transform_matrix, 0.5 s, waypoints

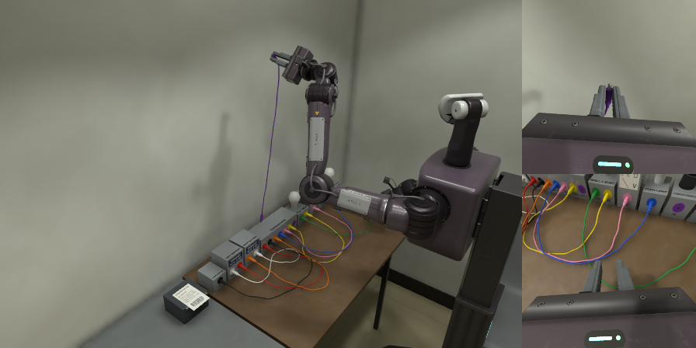R 424 -296 114, 69 32 -65, 42 -91 0, 22. L 658 125 844, 99 -4 15, -14 -58 80, 11. Base. Camera -184 1227 1132, 56 -68 -47, -77 -63 -1
right matrix: 0.587 0.423 0.691 0.424 0.274 -0.906 0.322 -0.296 0.762 0.001 -0.647 0.114; gripper: 0.022
left matrix: -0.057 -0.141 0.988 0.658 0.811 -0.585 -0.036 0.125 0.583 0.799 0.148 0.844; gripper: 0.011
base: 0.000 0.000 0.000

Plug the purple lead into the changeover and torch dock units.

right matrix: 0.587 0.423 0.691 0.424 0.274 -0.906 0.322 -0.296 0.762 0.000 -0.648 0.114
left matrix: -0.057 -0.141 0.988 0.659 0.811 -0.584 -0.036 0.125 0.583 0.799 0.148 0.844; gripper: 0.000
